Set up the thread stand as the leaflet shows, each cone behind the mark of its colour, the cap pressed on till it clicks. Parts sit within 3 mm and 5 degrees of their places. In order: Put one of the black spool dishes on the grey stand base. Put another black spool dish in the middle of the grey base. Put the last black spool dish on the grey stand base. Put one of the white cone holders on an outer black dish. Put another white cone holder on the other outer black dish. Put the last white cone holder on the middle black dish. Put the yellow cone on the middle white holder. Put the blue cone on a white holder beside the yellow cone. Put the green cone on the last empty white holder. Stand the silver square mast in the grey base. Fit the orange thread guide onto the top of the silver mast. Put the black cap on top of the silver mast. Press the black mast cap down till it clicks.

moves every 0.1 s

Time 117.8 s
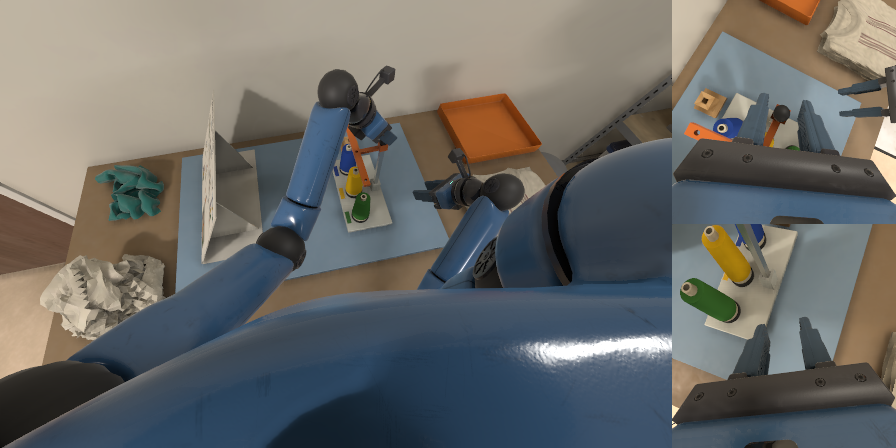C565 R561658348460577550578500563038e548652260 L532627372555577532550500413038e473624291

L479471488
L477472487
L479476488
L485486492
L491496495
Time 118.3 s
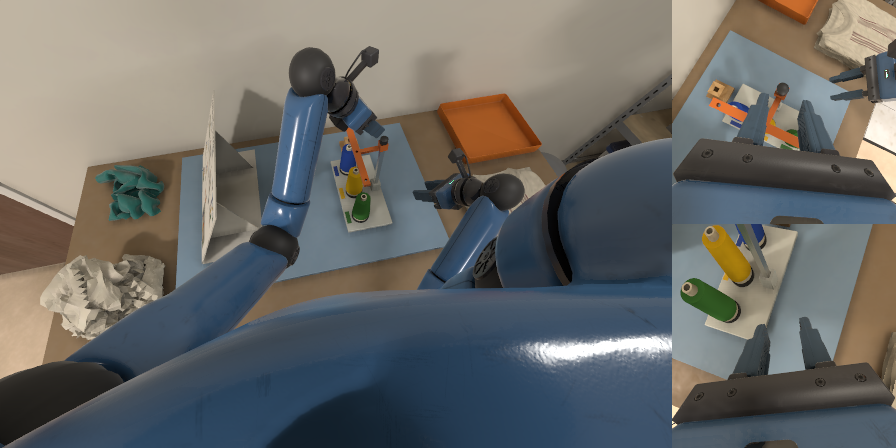C565 R561658349460577550578500563038e549652260 L522615366555577532550500413038e469624292

L496500497
hold
L500500500
hold
hold
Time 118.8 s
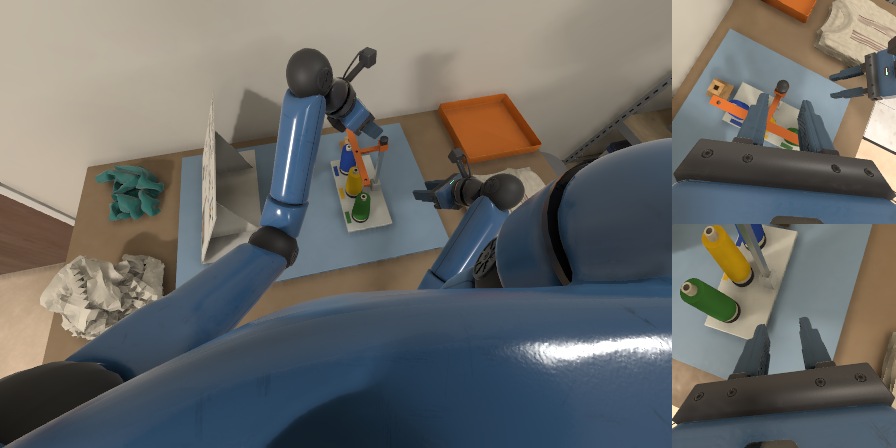C565 R561658348460577550578500563038e548652260 L522616365555577532550500413038e469625292

hold
hold
hold
hold
hold
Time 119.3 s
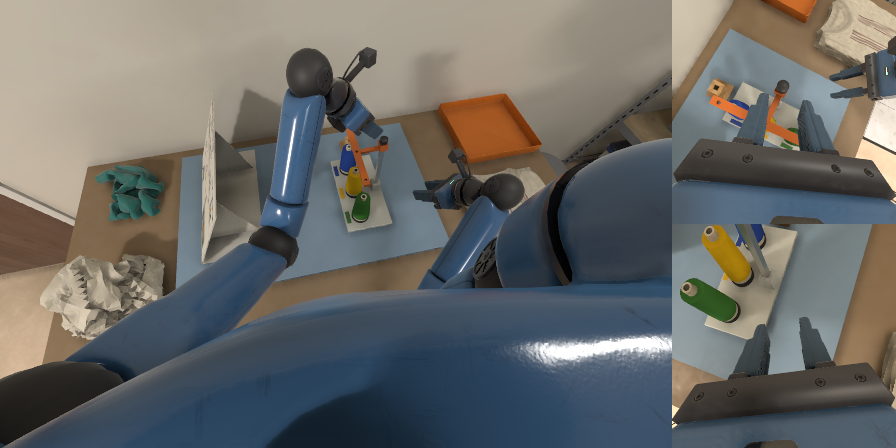C565 R561658348460577550578500563038e548652260 L522616365555577532550500413038e469625292

done
